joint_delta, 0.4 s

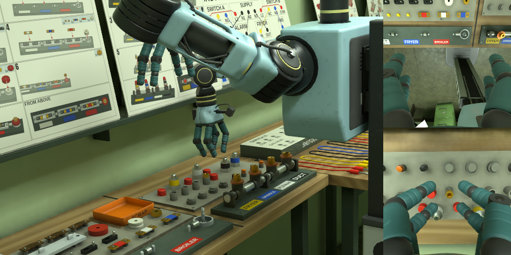R joints 88 34 -102 82 95 -81 -43, 508 -165 106, -11 0 -99, -1 100 0, 30, tips 19 -23 131, 19 23 131, -19 22 131, -19 -23 131. L joints 142 56 -110 118 -54 99 -30, 358 202 389, 0 0 -100, 0 -100 0, 112, tips 19 66 131, 19 -66 131, -19 -66 131, -19 66 131. Torso joints 734. Base. Camera -544 1279 597, 60 -77 -23, -79 -60 -5

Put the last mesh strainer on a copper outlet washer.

R422453490414461567473499t500500500i500501500m500500500r500500500 L501501500501501500501500 B500500500
